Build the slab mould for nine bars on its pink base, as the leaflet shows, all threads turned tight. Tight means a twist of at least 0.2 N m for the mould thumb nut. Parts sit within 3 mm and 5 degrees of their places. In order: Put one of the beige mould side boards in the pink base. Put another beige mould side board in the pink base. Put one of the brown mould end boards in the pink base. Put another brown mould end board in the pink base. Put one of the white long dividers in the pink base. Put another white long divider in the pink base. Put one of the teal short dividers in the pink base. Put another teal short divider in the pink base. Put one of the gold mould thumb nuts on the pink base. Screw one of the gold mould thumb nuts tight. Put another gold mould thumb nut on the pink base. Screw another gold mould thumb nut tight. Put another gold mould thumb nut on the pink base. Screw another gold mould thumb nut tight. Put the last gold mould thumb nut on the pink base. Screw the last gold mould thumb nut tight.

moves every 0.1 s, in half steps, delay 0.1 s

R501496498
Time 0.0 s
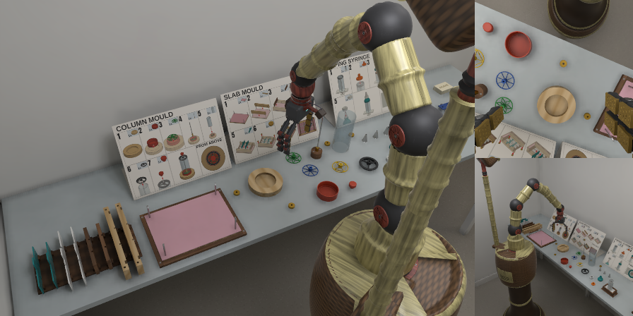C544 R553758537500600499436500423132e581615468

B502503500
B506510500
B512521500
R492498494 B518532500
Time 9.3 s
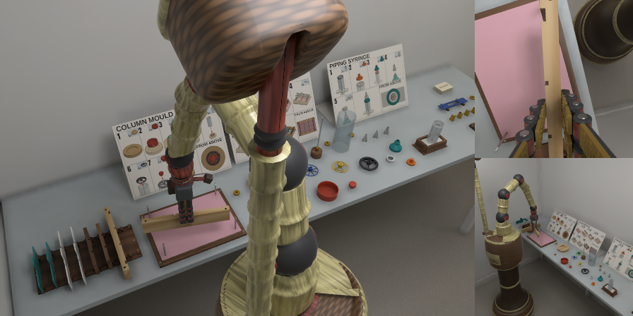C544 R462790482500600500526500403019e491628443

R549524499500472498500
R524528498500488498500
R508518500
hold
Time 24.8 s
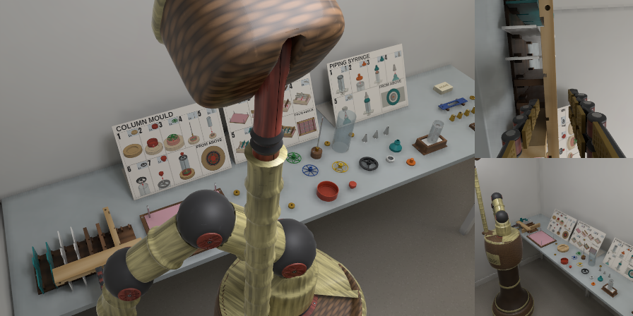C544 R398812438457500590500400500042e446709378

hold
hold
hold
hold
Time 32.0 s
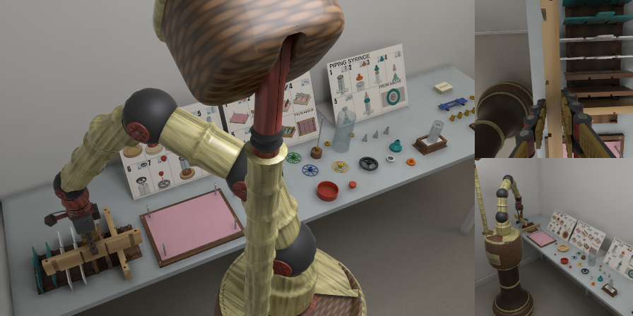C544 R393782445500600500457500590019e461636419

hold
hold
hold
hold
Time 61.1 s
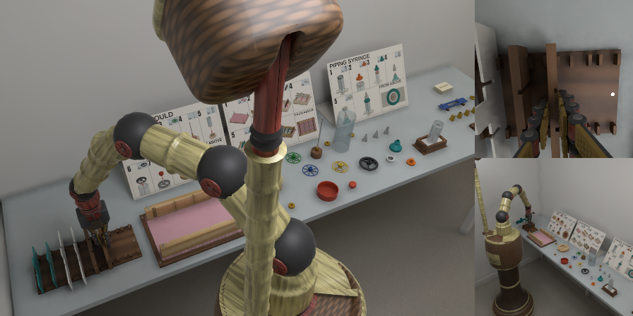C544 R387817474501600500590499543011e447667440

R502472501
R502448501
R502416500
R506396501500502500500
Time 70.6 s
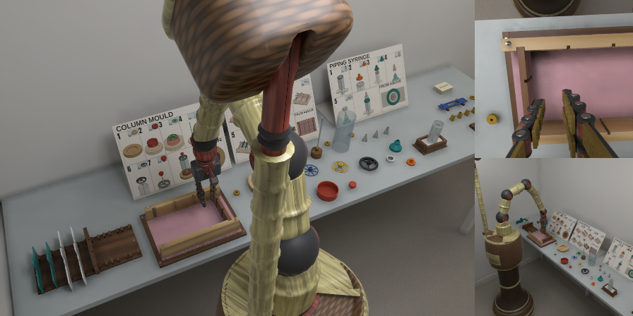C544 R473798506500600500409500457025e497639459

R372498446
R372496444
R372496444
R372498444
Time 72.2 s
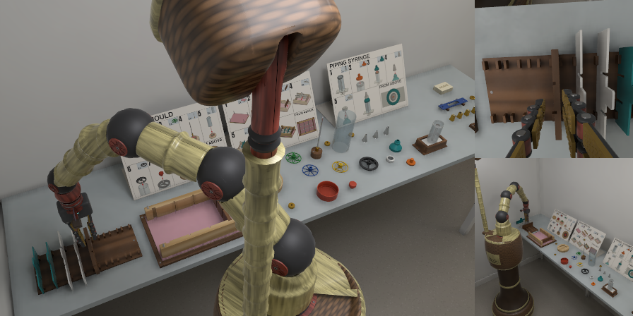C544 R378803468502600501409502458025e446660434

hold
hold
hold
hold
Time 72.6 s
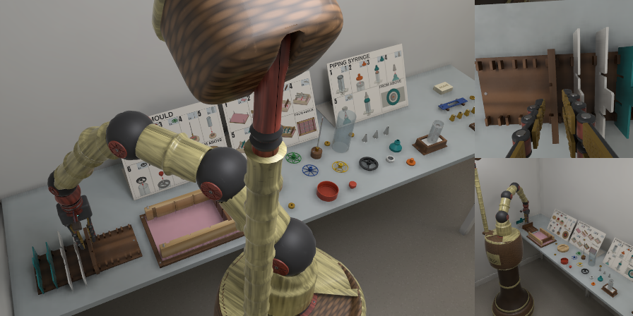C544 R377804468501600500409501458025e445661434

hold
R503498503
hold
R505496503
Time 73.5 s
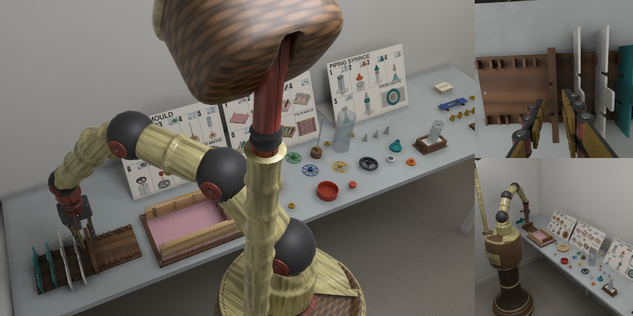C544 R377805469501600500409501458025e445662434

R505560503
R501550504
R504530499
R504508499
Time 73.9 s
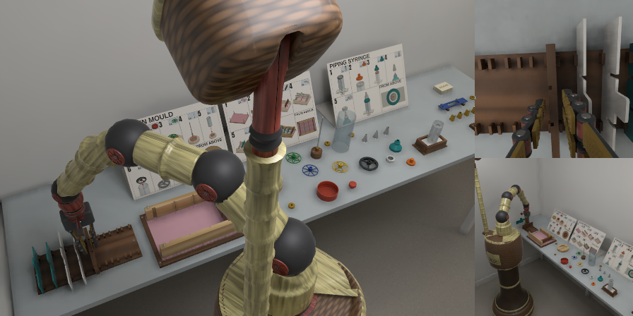C544 R377815469502600500409501458025e442670436

hold
hold
hold
hold
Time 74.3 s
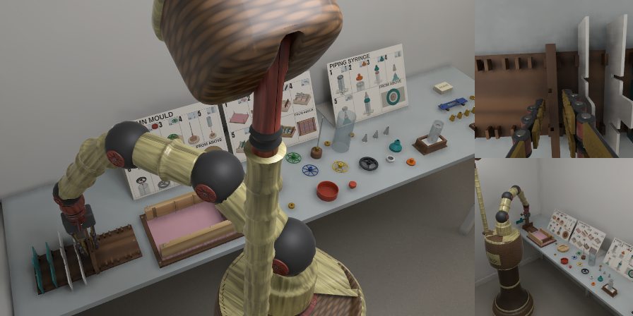C544 R377816469501600501409501458025e442670436

R502498500499500502475
hold
R504496499500500500500
hold
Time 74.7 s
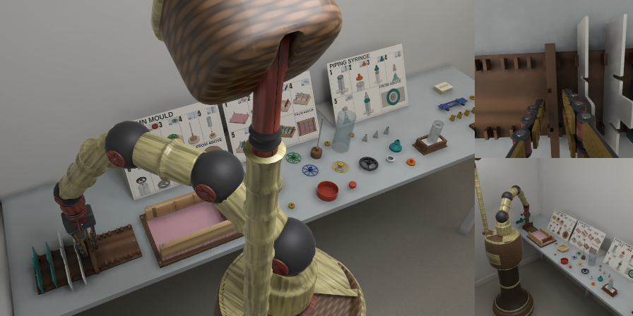C544 R377817469500600500409500457024e442670436

hold
hold
hold
hold
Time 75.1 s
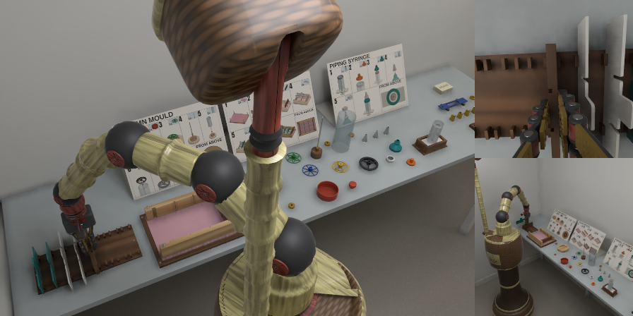C544 R377817469501600500410501457011e442670436

R504492501
R504472501
R502446501
R502410500
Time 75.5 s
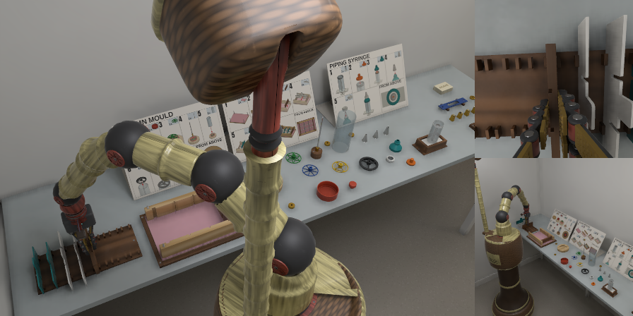C544 R377815469501600500410501457011e443669436

R508388500
R531388511
R565410522
R601448536
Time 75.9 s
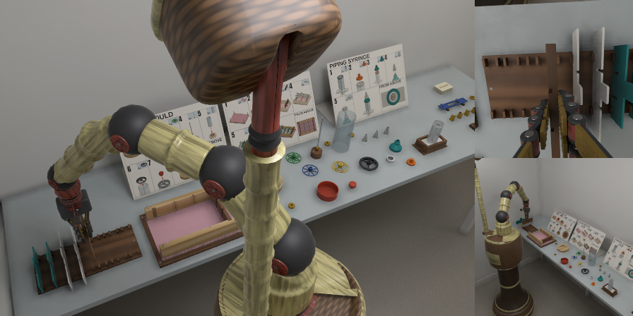C544 R379796470500600501410500457011e449655434

R621478543
R634498547
R634498547
R634496547
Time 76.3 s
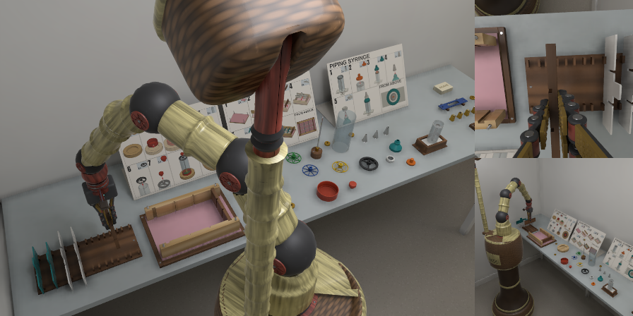C544 R401790477500600500410500457011e462644438

R632498545
R623506541
R607520535
R567534523
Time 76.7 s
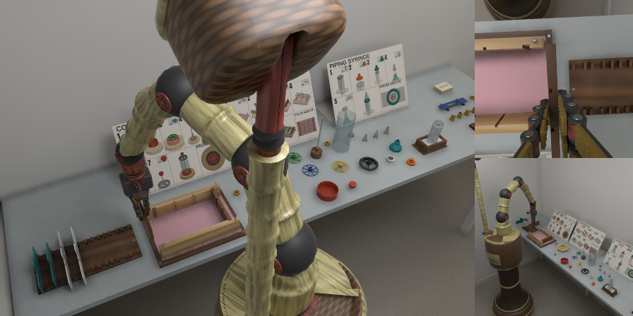C544 R426791486500600500410500457011e474638443

R531542511
R505530503502500500500
hold
hold
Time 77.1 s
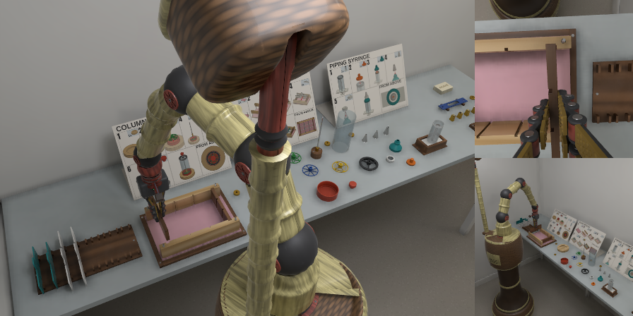C544 R435798490501600500409500457011e476641448

hold
hold
hold
R504502499
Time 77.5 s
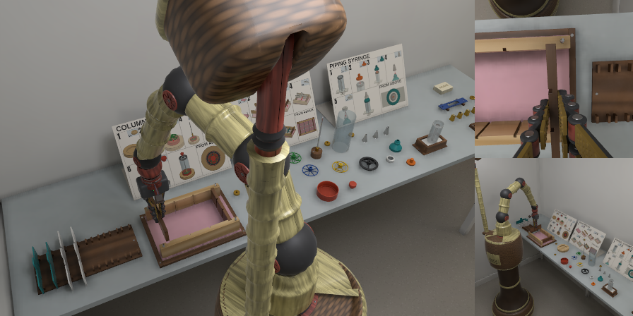C544 R435798489500600500409500458011e476641447

R503506497498500500500
R503508497
R504504499
R504502499
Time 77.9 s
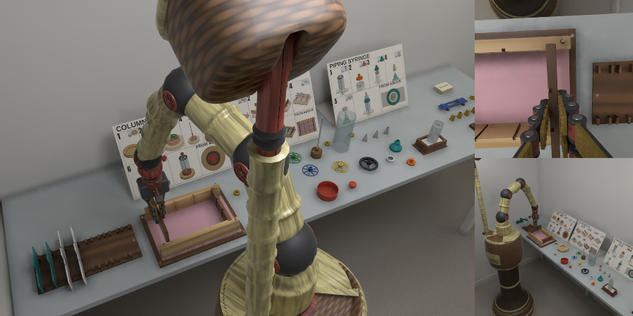C544 R435800489500600499409500457011e476642448

R502502500
R501504498
R502504500
R502502500
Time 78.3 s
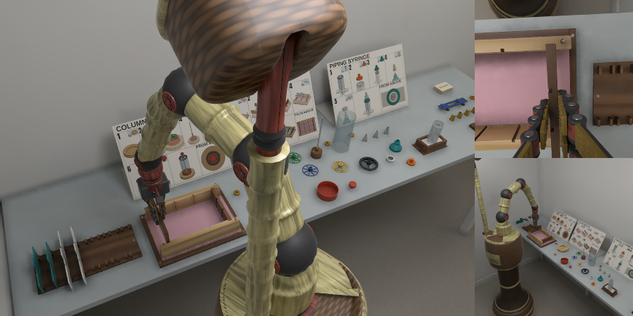C544 R435801489500600499409500458011e475643449

hold
hold
hold
hold
hold
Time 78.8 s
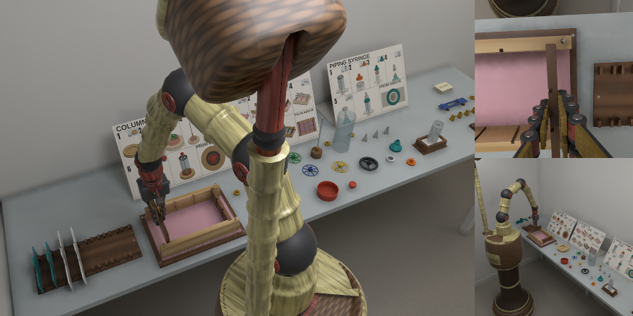C544 R435801489500600499409500458011e475643449

R502496500
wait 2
R504512499
R504530499
R503546497
R502546500
R502540500
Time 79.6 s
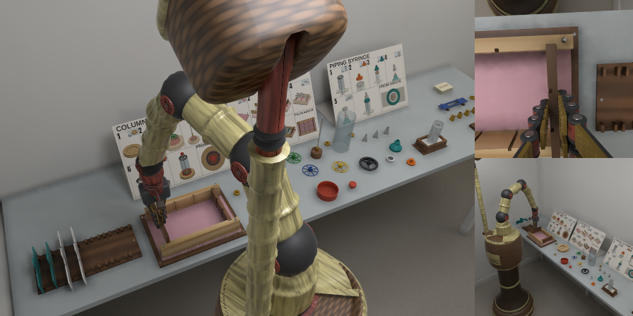C544 R435807489500600499409500458011e473647451

R502530500
R503516497
hold
hold
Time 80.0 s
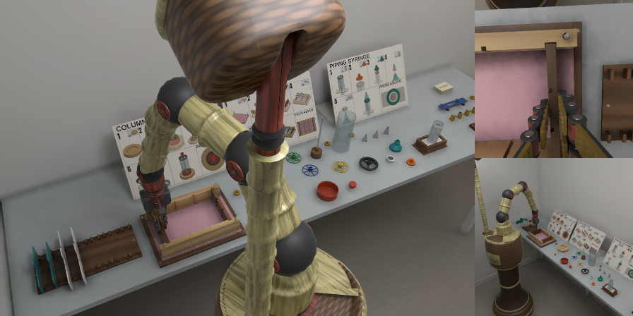C544 R435814489500600499409500457011e471652453

hold
R502500500500500500514
hold
hold
hold
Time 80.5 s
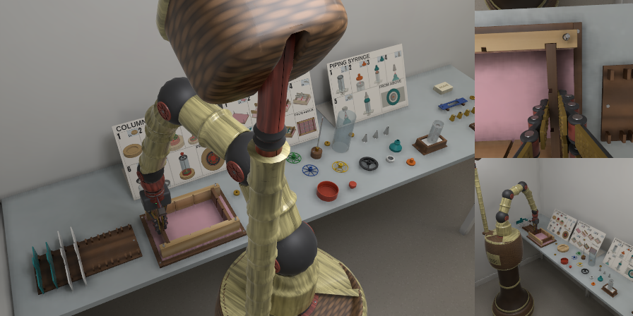C544 R435814489500600499410500457012e471652453

hold
R504496499
hold
hold
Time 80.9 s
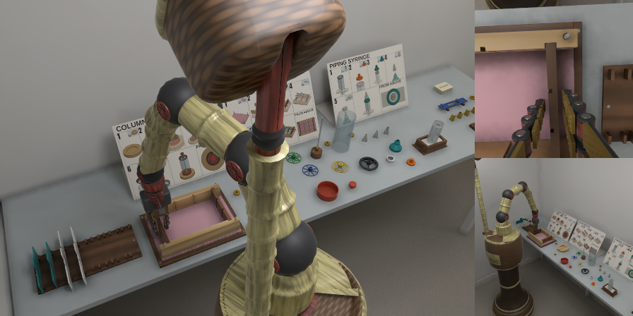C544 R435814489500600499410500457025e471652453

hold
R502474500500500500491
R500448498
R486418495
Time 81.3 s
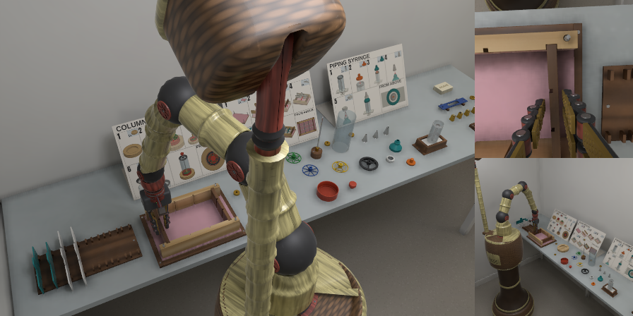C544 R435812489500600499409500457025e471652453

R472408486
R435424476
R401456464
R378484455
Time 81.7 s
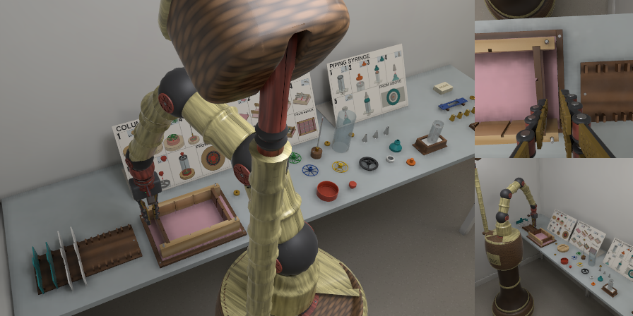C544 R427796485500600500409500457016e473641445

R374494454500500500500
R376496453
R380496452
R380494454
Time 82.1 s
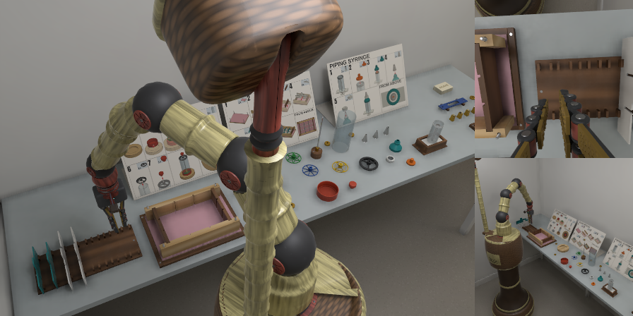C544 R401796477501600500409501458016e461646439

R382496454
R383496456
R394498459
R421510469
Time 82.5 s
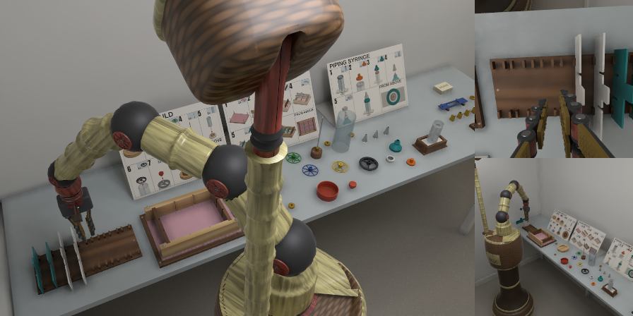C544 R377795467501600500409501458016e449654433

R450520481
R480518492
R498504499
hold
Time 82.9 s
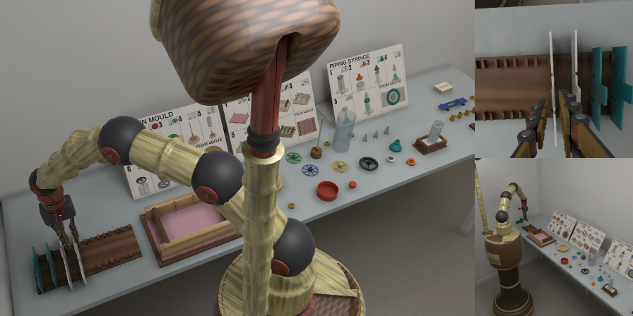C544 R367799464501600500409501458016e442662431

hold
hold
R500520502
R500544502
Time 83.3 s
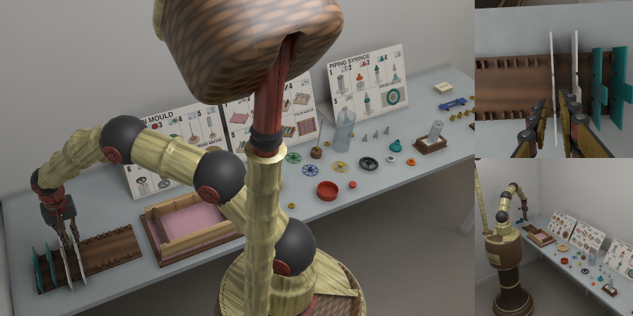C544 R367799464500600500409500458016e442662431

R504558501
R502548501
R504526501
hold
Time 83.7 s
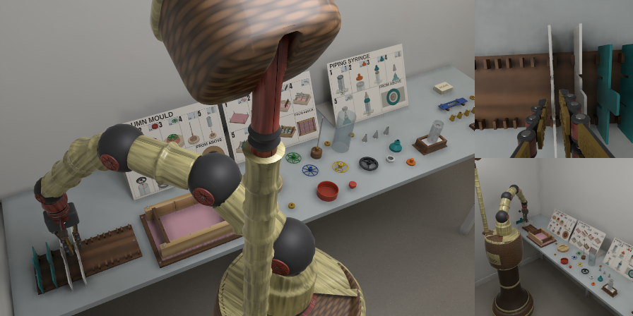C544 R367810464501600500409500458016e440669432

hold
hold
hold
R502498500500500500484
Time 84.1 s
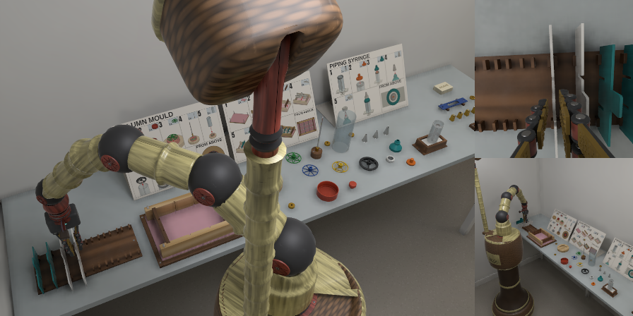C544 R367810464500600500409500458016e440670432

hold
hold
hold
hold
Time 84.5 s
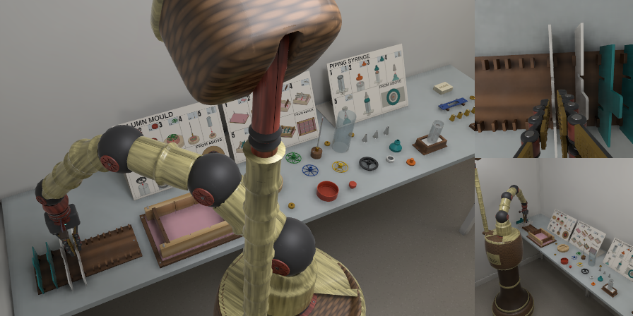C544 R367810464500600500409500458006e439670432

R504496501
hold
hold
hold
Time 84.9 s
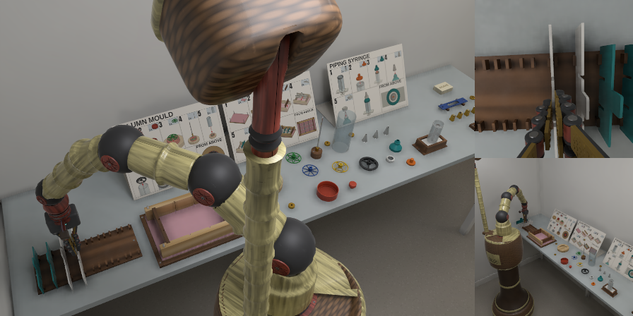C544 R367810464500600500409500458003e440670432

hold
R502484500
R502462500
R502428500
